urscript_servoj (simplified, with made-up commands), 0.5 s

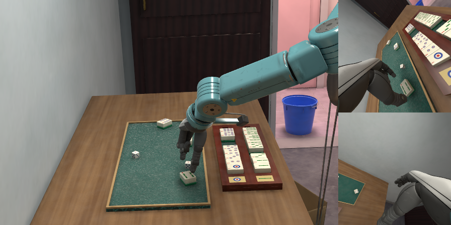R joints 124 -2 -59 66 68 -114 61, 469 24 1391, 0 0 -100, 100 0 0, 96, tips 15 -12 123, 21 106 124, 4 106 125. L joints 20 77 -39 83 115 -38 -78, 433 488 866, 16 13 -98, -63 78 0, 38, tips 15 -11 124, 15 -83 126, 6 -44 74. Torso joints 358. Base. Camera 33 1584 1424, 35 -87 -35, -93 -36 -5
right: servoj([2.1579, -0.0374, -1.0348, 1.1518, 1.1883, -1.9889, 1.0664])
right: rq_move(0)
right: set_thumb([0.015, -0.012, 0.123])
right: set_index([0.021, 0.106, 0.124])
right: set_middle([0.004, 0.106, 0.125])
left: servoj([0.3516, 1.3405, -0.6820, 1.4410, 2.0134, -0.6558, -1.3549])
left: rq_move(155)
left: set_thumb([0.015, -0.011, 0.124])
left: set_index([0.015, -0.083, 0.126])
left: set_middle([0.006, -0.044, 0.074])
set_torso([0.358])
set_base([0.000, 0.000, 0.0000])

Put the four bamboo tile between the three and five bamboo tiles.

left: servoj([0.3554, 1.3281, -0.6933, 1.4335, 1.9859, -0.6394, -1.3291])
left: rq_move(158)
left: set_thumb([0.015, -0.012, 0.124])
left: set_index([0.015, -0.082, 0.126])
set_base([0.000, 0.000, 0.0001])
